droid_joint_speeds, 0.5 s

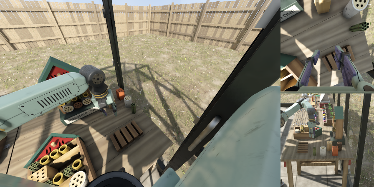R joints -53 109 75 126 67 86 -50, 590 -111 141, 4 -8 -100, -42 -90 5, 47. Torso joints 584. Base. Camera 224 -50 562, 61 -45 -65, -59 -80 0

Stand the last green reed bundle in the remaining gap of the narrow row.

[0.89, 0.04, 0.22, -0.52, 0.04, 0.15, -1.00, 0.61, 0.000, 0.000, 0.000, 0.000]
